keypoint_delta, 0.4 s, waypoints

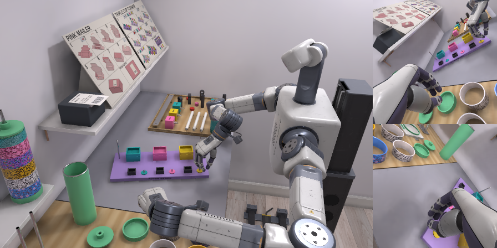R 87 777 993, 0 100 0, -94 0 -33, 4, tips 15 37 124, 24 56 125, 6 56 125, -10 40 66, -21 39 60. L -79 690 662, -11 94 32, 31 34 -89, 5, tips 15 -37 124, 24 -57 125, 6 -56 126, -10 -40 66, -22 -39 60. Base. Camera 861, 1 50 87, 100 -1 0

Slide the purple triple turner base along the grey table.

R500526500496500498505500501t500500500i500500500m500500500r500499500l500500499 L500500500t500500500i500500500m500500500r500500500l500500500 B500500500
